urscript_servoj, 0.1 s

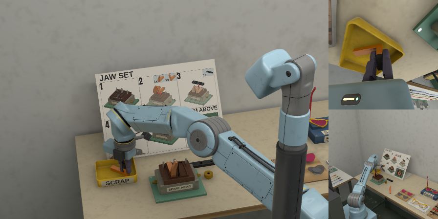R joints -30 68 18 39 -43 89 -120, 640 411 853, 0 0 -100, -71 -71 0, 14. Torso joints 464. Base. Camera -777 531 1877, 85 -15 -50, -20 -98 -4
servoj([-0.5264, 1.1832, 0.3061, 0.6846, -0.7511, 1.5492, -2.0871])
rq_move(207)
set_torso([0.464])
set_base([0.000, 0.000, 0.0000])

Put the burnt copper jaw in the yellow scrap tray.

servoj([-0.5264, 1.1844, 0.3060, 0.6833, -0.7512, 1.5505, -2.0879])
rq_move(167)
